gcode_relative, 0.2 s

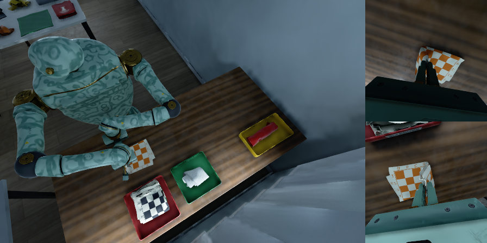R 469 -27 130, -11 -15 -98, 0 -99 15, 8. L 355 -21 128, 6 -16 -99, 0 99 -16, 5. Base. Camera 760 150 1005, -36 21 -91, 50 87 0

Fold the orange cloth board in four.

T1 G91 G1 X1.1 Y13.7 Z-8.4 A-1.1 B0.0 C0.0 S6.4
T2 G91 G1 X0.4 Y14.5 Z-8.6 A-1.3 B0.5 C0.1 S4.2
